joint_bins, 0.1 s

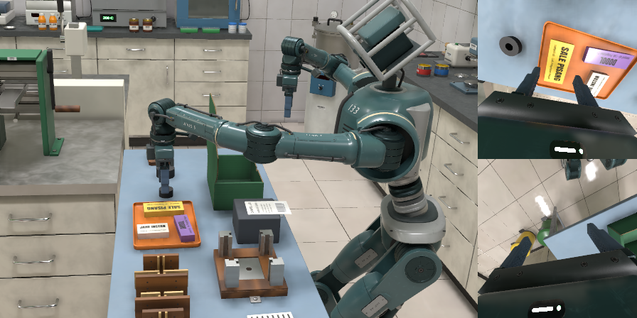R joints 99 73 -69 129 -69 111 -120, 311 -289 1038, 0 0 -100, 0 100 0, 110. L joints 94 19 -89 46 91 -95 46, 622 188 942, -1 0 -100, -32 95 0, 65. Torso joints 334. Base. Camera 248 1721 1656, 10 -92 -37, -99 -13 4

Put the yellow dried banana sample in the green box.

128 128 128 128 128 128 128 255 125 129 128 129 127 131 128 150 128 128 128 128
